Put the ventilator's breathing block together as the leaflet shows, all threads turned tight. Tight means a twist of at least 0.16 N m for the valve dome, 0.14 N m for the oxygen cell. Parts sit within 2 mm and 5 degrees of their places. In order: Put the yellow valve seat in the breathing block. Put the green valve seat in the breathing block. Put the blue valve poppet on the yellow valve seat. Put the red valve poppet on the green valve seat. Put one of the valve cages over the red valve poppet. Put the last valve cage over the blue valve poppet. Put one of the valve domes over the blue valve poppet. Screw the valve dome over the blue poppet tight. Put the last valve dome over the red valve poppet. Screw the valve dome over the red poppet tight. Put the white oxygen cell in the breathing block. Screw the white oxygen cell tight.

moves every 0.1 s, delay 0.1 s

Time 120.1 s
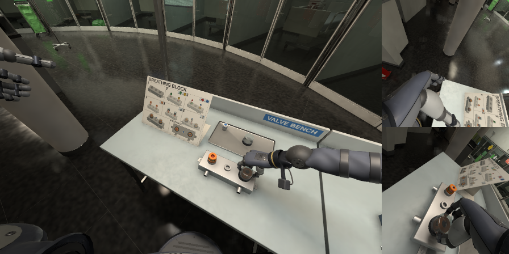C547 R561644317500600500418501558028t514517625i515576625m506544564r491541557l478541552e632553261 L409539327535565567590457495096t515512623i521394624m504394625r487393622l472396602e367525236

R500501500500530500500e506532480
R501501500500535500500t503517497r500502499
R501500500500539499500
R501500500501546499500
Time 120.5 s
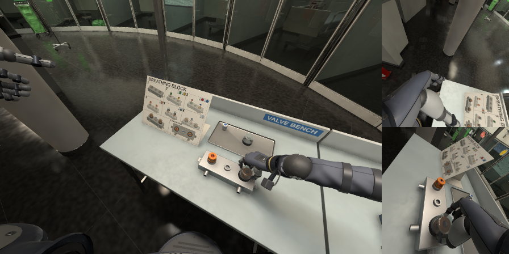C547 R560644317500600499450501587028t514517625i515576625m506545563r490542556l478542551e634564254 L409539327535566567590457495096t515512623i521394624m504394625r487393622l472396602e367525237

R501500500501551500500e486526521
R501500500500552500500
R500500500500552499500
R500501500500552499500e469527538
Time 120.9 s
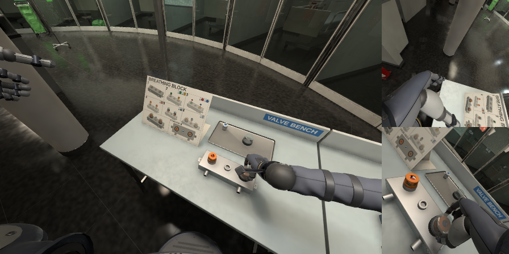C547 R561644317499600500520501598028t516517625i515576626m506545563r490543556l478542551e629575261 L409539327535566567590457495096t515512623i521394624m504394625r487393622l472396602e367525237

R500500500500552499500
R500500500499552499500e465524531
R500501499499552500500e468504535
R500501499499552500500t507517497e472479541
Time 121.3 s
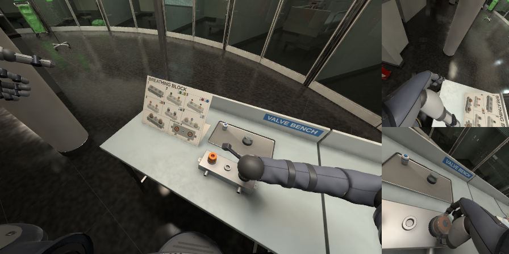C547 R561644317499600500588501547028t511517624i517575626m506545563r490543556l478542551e612586279 L409539327535566567590457495096t515512623i521394624m504394625r487393622l472396602e367525236

R501500499499543499500e479476532
R500499500500523499500t514517498
R500499500
Rt516517498i499484497
